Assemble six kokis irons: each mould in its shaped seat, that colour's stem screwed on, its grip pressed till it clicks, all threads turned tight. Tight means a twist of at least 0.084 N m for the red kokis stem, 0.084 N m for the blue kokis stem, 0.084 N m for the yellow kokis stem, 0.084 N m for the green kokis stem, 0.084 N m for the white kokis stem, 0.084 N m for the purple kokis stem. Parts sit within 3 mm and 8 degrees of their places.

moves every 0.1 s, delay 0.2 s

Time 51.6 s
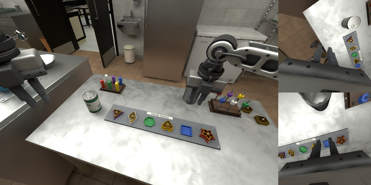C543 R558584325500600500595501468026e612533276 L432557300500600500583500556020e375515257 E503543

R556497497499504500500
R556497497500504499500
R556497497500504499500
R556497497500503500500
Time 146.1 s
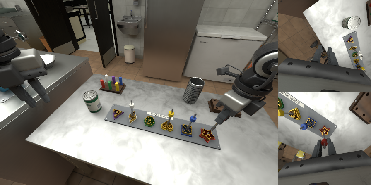C543 R568582302500600500588500548018e624533257 L432557300500600500583500556020e375515256 E503543

R500511501500488500500
R500513501501485500500e500499500
R500512501501486500500
R500510500500492500500
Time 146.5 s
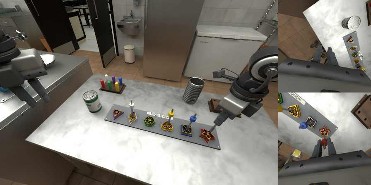C543 R568585302500600499581501559018e624534257 L432557300500600500583500556020e375515256 E503543

R500509500500497500500
R500506500
R500504500500504500500
R500502500500523500500
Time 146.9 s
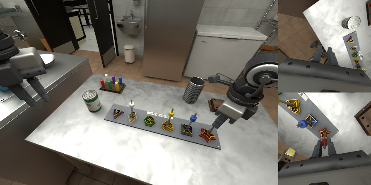C543 R568588302500600500574500567018e624533256 L432556300500600500583500556020e375515256 E503543

R500502500500544500500
R500502500500555500500
R500502500500557500500
R500502500500557500500
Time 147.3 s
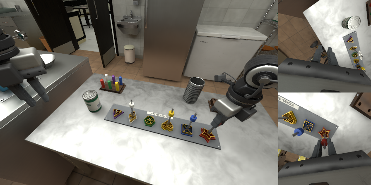C543 R568589302500600500595500530018e624534257 L432557300500600500583500556020e375515257 E503543

R500502500500558500500
R500502500500558500500e501499499
R500502500500557500500
R501502500500557500500
